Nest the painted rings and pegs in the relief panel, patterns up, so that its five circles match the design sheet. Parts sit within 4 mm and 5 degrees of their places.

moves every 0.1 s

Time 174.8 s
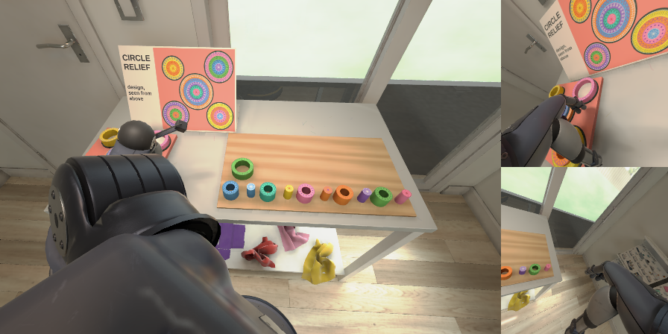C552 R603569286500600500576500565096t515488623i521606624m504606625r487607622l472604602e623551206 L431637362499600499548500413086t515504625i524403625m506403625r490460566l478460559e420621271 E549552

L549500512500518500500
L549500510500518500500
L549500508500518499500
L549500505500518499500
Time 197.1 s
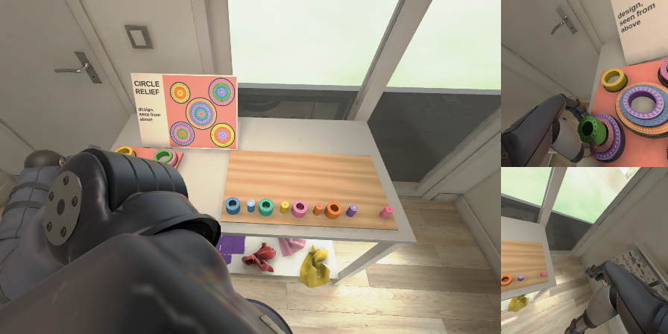C552 R603569286500600500576500565096t515488623i521606624m504606625r487607622l472604602e623551206 L364657358499600500557501418042t515484624i524426625m506427625r490457556l478458551e404605262 E549552

L500509500501490500500
L500504500500484500500
L500502500500482500500
L500502500500481500500
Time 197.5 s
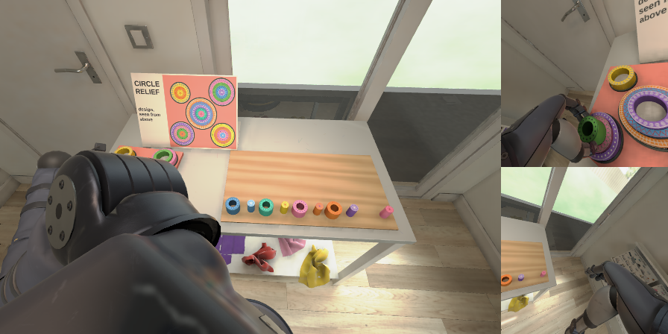C552 R603569286500600500576500565096t515488623i521606624m504606625r487607622l472604602e624551206 L364660357499600500572501431042t515484624i524426625m506427625r490457556l478458551e408610264 E549552

L500503500500481500500
L500504501500482501500
L500510500500489501500
L501514500t501484498i499508499m500507498
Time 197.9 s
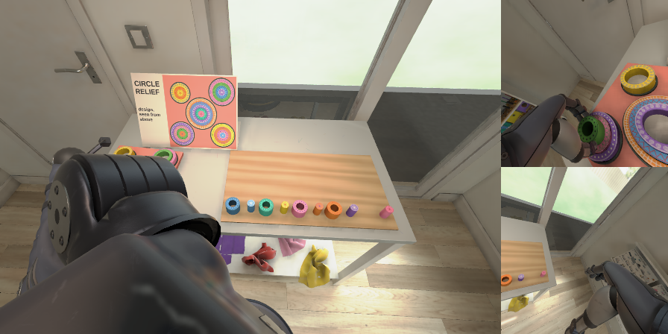C552 R603569286500600500576500565096t515488623i521606624m504606625r487607622l472604602e623551205 L364662358498600500586502450042t515484624i524426625m506427625r490457556l478458551e413615268 E549552

L500512499t500495500i500503500m500503500
L500506500t500501500i500499500m500499500
Lt500502500i500498500m500498500
L500501500t500503500i500496500m500497500
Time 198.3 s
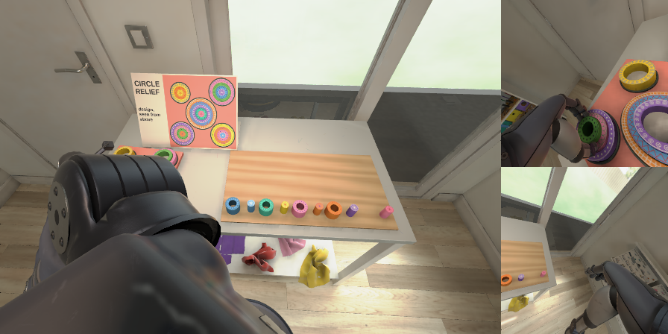C552 R603569286500600500576500565096t515488623i521606624m504606625r487607622l472604602e624551206 L364666358498600500587502450046t515486624i524424626m506425626r490457556l478458551e414616269 E549552

Lt500504500i500496500m500496500
Lt500508500i500492500m500490500r500502504l501502502
Lt501509500r500501503l500501502
Lt500503500r500502507l500502505
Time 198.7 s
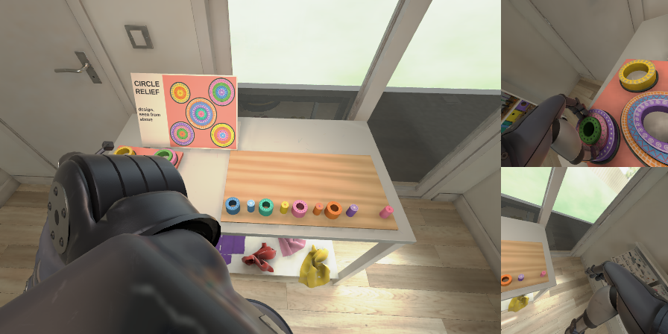C552 R603569286500600500576500565096t515488623i521606624m504606625r487607622l472604602e623551206 L364666357498600500586502450062t515493624i524416626m507417626r490458559l478459553e414616269 E549552

L501498500t500499500m500497500r500500504
L503489501t500497500m500499500r500500504
L509481504500502499500r500500502l501500502
L525484514500506499500r500500502
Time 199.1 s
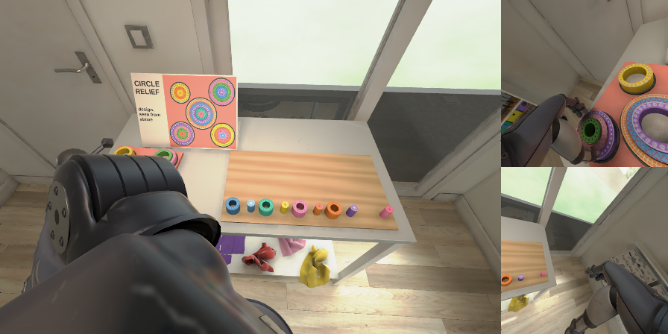C552 R603569286500600500576500565096t515488623i521606624m504606625r487607622l472604602e624551206 L366662358499600500586501449062t515492624i524415626m507414626r490459564l478461557e413616268 E549552

L541492522500510500500l500500502
L550498525500512500500r500501501l500500502e504504508
L552499524499513500500r500501501
L552500522500514500500r500501501
